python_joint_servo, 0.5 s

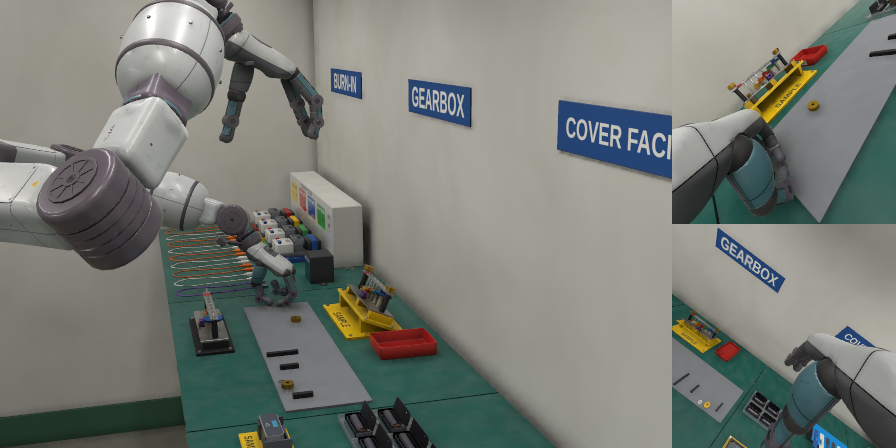R joints 112 59 -48 117 -104 105 -131, 630 -290 538, 0 0 -100, 100 0 0, 119, tips 21 -14 152, 30 130 154, 6 130 155. L joints 92 58 -88 80 95 -36 -17, 804 373 5, -3 -4 -100, -84 55 0, 0, tips 24 -43 134, 27 -72 135, 9 -54 87. Torso joints 472. Base. Camera 266 -1655 691, 32 92 -22, 94 -34 -2
right.servo_j([1.950, 1.038, -0.832, 2.043, -1.811, 1.826, -2.291])
right.gripper.move(0.119)
right.move_thumb(0.021, -0.014, 0.152)
right.move_index(0.030, 0.130, 0.154)
right.move_middle(0.006, 0.130, 0.155)
left.servo_j([1.607, 1.005, -1.543, 1.392, 1.661, -0.631, -0.301])
left.gripper.move(0.000)
left.move_thumb(0.024, -0.043, 0.134)
left.move_index(0.027, -0.072, 0.135)
left.move_middle(0.009, -0.054, 0.087)
torso.move(0.472)
base.move(0.000, 0.000, 0.000)

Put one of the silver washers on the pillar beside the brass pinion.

right.servo_j([1.950, 1.039, -0.831, 2.044, -1.810, 1.826, -2.291])
left.servo_j([1.622, 1.023, -1.538, 1.423, 1.646, -0.648, -0.276])
left.move_thumb(0.024, -0.046, 0.132)
left.move_index(0.027, -0.069, 0.134)
left.move_middle(0.009, -0.054, 0.081)
